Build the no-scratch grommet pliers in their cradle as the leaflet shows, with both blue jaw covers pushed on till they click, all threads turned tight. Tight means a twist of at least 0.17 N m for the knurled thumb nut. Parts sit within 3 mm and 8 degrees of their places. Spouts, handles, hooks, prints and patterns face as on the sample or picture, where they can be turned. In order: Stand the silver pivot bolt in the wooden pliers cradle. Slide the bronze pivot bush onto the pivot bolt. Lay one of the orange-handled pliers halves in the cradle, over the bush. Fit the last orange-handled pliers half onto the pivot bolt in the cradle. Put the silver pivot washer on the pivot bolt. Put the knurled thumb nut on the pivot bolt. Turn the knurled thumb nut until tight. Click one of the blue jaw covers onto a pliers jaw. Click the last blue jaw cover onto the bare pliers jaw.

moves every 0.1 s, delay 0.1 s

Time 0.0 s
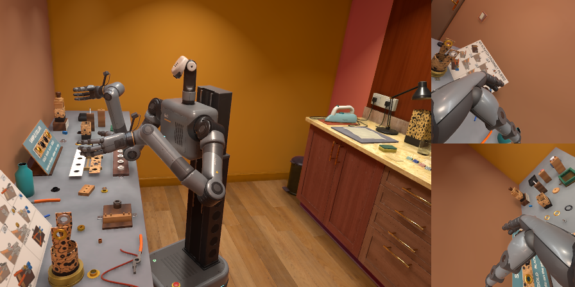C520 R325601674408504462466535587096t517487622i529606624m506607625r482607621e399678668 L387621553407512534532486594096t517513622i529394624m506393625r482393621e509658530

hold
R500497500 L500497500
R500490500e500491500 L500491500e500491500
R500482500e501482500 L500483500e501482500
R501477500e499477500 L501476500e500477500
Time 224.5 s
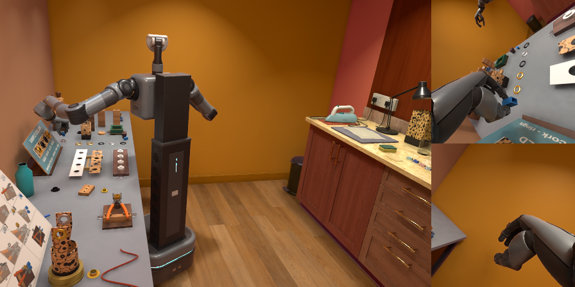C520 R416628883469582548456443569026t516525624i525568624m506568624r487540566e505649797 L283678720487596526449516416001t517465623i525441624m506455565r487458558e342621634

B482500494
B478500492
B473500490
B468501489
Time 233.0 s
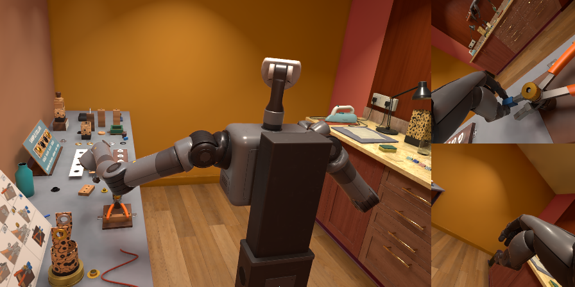C520 R620628643495582557494442582026t516525624i525568624m506568624r487540566e658649526 L407692582502596526411513457001t516465624i525440625m506455566r487458559e432630491

hold
hold
L500500496t502493498i499507497
L501500493t503487496i499513495
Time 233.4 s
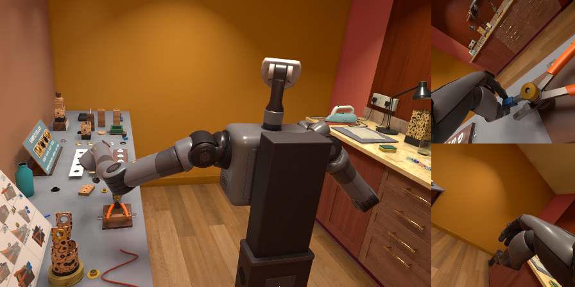C520 R620628643495582557494442582026t516525624i525568624m506568624r487540566e658649526 L407692581502596526411513457001t516465624i525441625m506455566r487458559e432630491

L501500491t503483494i499517493r500500499
L501499491m500500499
L501499492t503482494i498518493m500500498r500499498
L501500493t504481493i498520491
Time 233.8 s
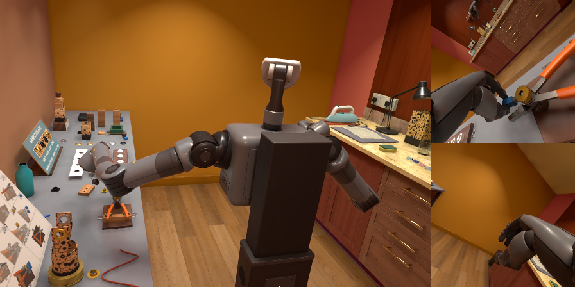C520 R620628643495582557494443582026t516525624i525568624m506568624r487540566e658649526 L408692578502596526411513457000t516464623i525441625m506455565r487458558e432629487

L500499493t505477491i498523489
L500499493t505473488i498527486
L500500493t506470486i497530483
L500499491t507468484i497533481
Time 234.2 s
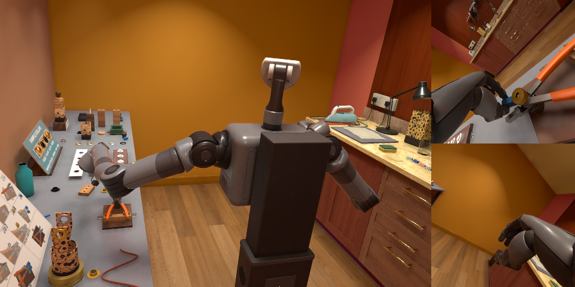C520 R620628643495582557494443582026t516525624i525568624m506568624r487540566e658649526 L408692576502596527411514457000t515463623i525441625m506455564r486457557e432629485

R500499498 L500499489t509465481i497536477
R499499498 L500500488
Li497537477
R500498497 L500499490t508465481i497536478
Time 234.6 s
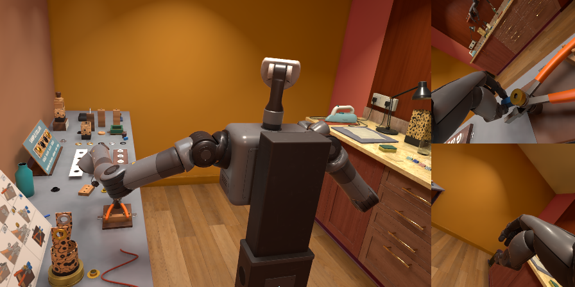C520 R620629644495582557494443582026t516525624i525568624m506568624r487540566e658649526 L409692576502596527411514457000t513462622i525441625m506455564r486457557e432629484

hold
hold
L499499494
L499499497
